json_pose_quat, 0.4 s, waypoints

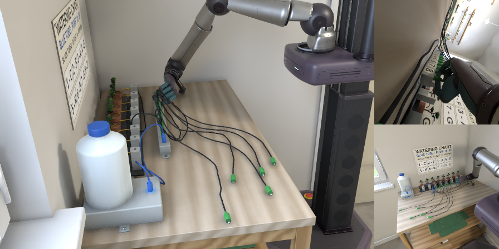R 655 -40 905, 80 47 -36, -49 87 5, 0, tips 14 38 104, 18 60 108, 6 45 63, -10 43 56, -22 42 51. Base. Camera 683 1354 1493, -9 -89 -44, -99 13 -5
{"arm": {"position": [0.655, -0.040, 0.905], "rotation": [0.540, -0.196, 0.803, 0.160], "gripper": 0.000, "thumb": [0.014, 0.038, 0.104], "index": [0.018, 0.060, 0.108], "middle": [0.006, 0.045, 0.063], "ring": [-0.010, 0.043, 0.056], "little": [-0.022, 0.042, 0.051]}, "base": [0.000, 0.000, 0.000]}

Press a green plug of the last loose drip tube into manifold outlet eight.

{"arm": {"position": [0.655, -0.045, 0.894], "rotation": [0.541, -0.184, 0.808, 0.146], "thumb": [0.021, 0.059, 0.090], "index": [0.024, 0.033, 0.089], "middle": [0.006, 0.045, 0.062]}}
